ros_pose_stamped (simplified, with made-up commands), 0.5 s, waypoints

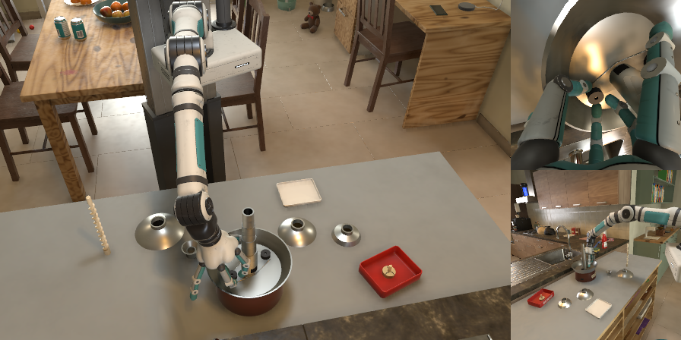R 753 -240 110, 16 25 -96, 95 23 22, 31, tips 0 -23 146, 104 -34 137, 15 18 146, -12 19 146, -104 -33 136. Base. Camera 1384 -543 1096, -64 38 -67, 51 86 0
pose: {position: {x: 0.7534, y: -0.2405, z: 0.1101}, orientation: {x: -0.601, y: -0.785, z: -0.149, w: 0.011}}
gripper: {position: 0.0307}
thumb: {thumb_x: 0.0000, thumb_y: -0.0233, thumb_z: 0.1459}
index: {index_x: 0.1039, index_y: -0.0337, index_z: 0.1370}
middle: {middle_x: 0.0150, middle_y: 0.0181, middle_z: 0.1462}
ring: {ring_x: -0.0124, ring_y: 0.0195, ring_z: 0.1465}
little: {little_x: -0.1037, little_y: -0.0333, little_z: 0.1362}
base: {forward: 0.0000, left: 0.0000, turn_left: 0.000}

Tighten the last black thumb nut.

pose: {position: {x: 0.7543, y: -0.2405, z: 0.1102}, orientation: {x: -0.524, y: -0.836, z: -0.161, w: 0.032}}
gripper: {position: 0.0230}
thumb: {thumb_x: 0.0000, thumb_y: -0.0196, thumb_z: 0.1460}
index: {index_x: 0.1126, index_y: -0.0369, index_z: 0.1294}
middle: {middle_x: 0.0117, middle_y: 0.0159, middle_z: 0.1462}
ring: {ring_x: -0.0106, ring_y: 0.0154, ring_z: 0.1464}
little: {little_x: -0.1123, little_y: -0.0366, little_z: 0.1288}
base: {forward: 0.0001, left: 0.0001, turn_left: 0.000}
